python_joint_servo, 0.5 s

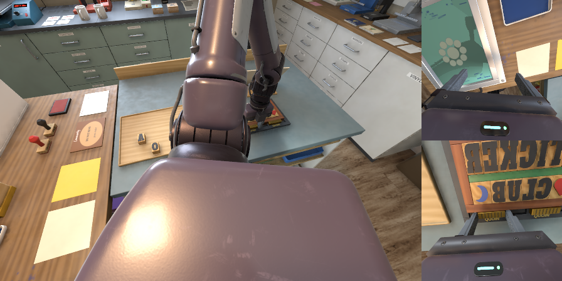R joints 2 134 -120 117 21 19 -36, -74 -558 890, 0 0 -100, -93 -36 0, 64. L joints 121 18 -115 90 -75 29 159, 507 71 1037, 0 0 -100, 0 -100 0, 110. Torso joints 722. Base. Head -85 53. Camera 60 -76 1424, 5 -59 -80, -100 -9 0
right.servo_j([0.042, 2.333, -2.100, 2.034, 0.359, 0.335, -0.628])
right.gripper.move(0.064)
left.servo_j([2.111, 0.311, -2.006, 1.569, -1.317, 0.512, 2.782])
left.gripper.move(0.110)
torso.move(0.722)
base.move(0.000, 0.000, 0.000)
head.move(-1.482, 0.930)

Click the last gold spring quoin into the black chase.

right.servo_j([0.010, 2.385, -2.096, 2.053, 0.375, 0.376, -0.628])
right.gripper.move(0.065)
left.servo_j([2.111, 0.310, -2.006, 1.569, -1.317, 0.512, 2.782])
base.move(0.000, 0.000, -0.001)
head.move(-1.480, 0.930)
